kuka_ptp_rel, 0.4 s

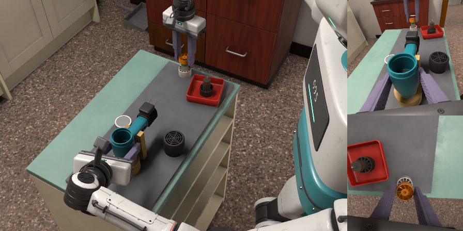R joints 80 74 -86 94 -93 84 -40, 442 -446 860, 0 0 -100, 87 -49 0, 41. L joints 51 4 -27 54 80 -85 104, 562 -55 885, -10 -85 -52, -99 12 -1, 59. Torso joints 343. Base. Camera 333 553 1721, 10 -65 -75, -99 -12 -3

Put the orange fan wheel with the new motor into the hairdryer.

R: PTP_REL {A1 0.37, A2 0.06, A3 0.30, A4 0.08, A5 0.20, A6 0.66, A7 -0.02}
R: GRIP(27.0)
L: PTP_REL {A1 0.26, A2 -0.13, A3 0.25, A4 -0.98, A5 0.38, A6 -0.25, A7 -0.30}
L: GRIP(49.4)
